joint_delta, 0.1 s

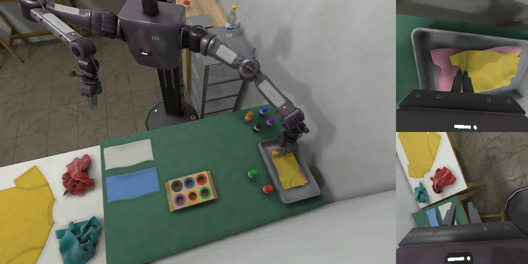R joints 140 60 -132 140 -71 -13 -111, 433 -244 161, 49 -9 -87, -87 -11 -48, 28. L joints 90 65 -125 23 -57 34 -4, 440 772 30, 23 11 -97, 88 39 26, 4. Torso joints 736. Base. Camera 911 362 996, -46 -6 -89, -18 98 3

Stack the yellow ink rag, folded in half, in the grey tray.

L507500499500494498496496 B500500500
